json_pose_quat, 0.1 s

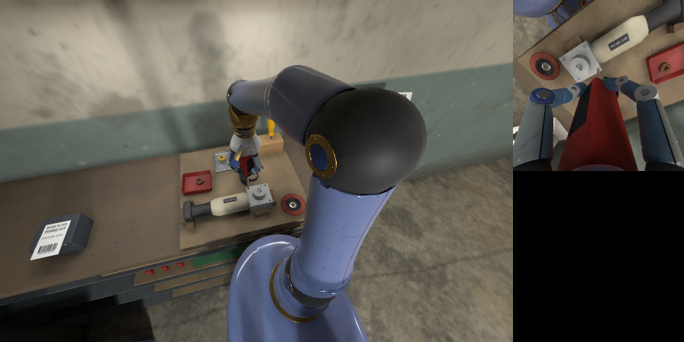R 415 61 206, 0 0 -100, 87 50 0, 38, tips 0 -28 145, 26 3 145, -16 21 144. Base. Head -14 52. Camera 11 132 697, 60 -15 -78, -25 -97 0
{"arm": {"position": [0.415, 0.061, 0.206], "rotation": [0.000, -0.501, -0.866, 0.000], "gripper": 0.038, "thumb": [0.000, -0.028, 0.145], "index": [0.026, 0.003, 0.145], "middle": [-0.016, 0.021, 0.144]}, "base": [0.000, 0.000, 0.000], "head": [-0.250, 0.901]}

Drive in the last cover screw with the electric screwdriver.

{"arm": {"position": [0.415, 0.062, 0.198], "rotation": [0.000, -0.505, -0.863, 0.000], "gripper": 0.023, "thumb": [0.000, 0.000, 0.130], "index": [-0.014, -0.008, 0.118], "middle": [0.013, -0.008, 0.119]}, "head": [-0.252, 0.900]}
